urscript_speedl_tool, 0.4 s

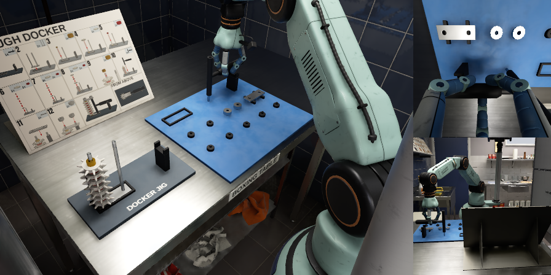R 87 493 934, 0 100 0, -96 0 -27, 26, tips 0 -21 145, 16 6 144, -22 13 147. Base. Camera 598, 3 65 76, 100 -4 0

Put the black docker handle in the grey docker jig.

speedl(in_tool([0.071, 0.067, -0.140, 0.00, 0.00, 0.00]), a=5)
rq_move(233)
set_thumb([0.000, -0.005, 0.002])
set_index([0.004, 0.003, 0.001])
set_middle([-0.007, 0.004, 0.004])
set_base([0.000, 0.000, 0.000])
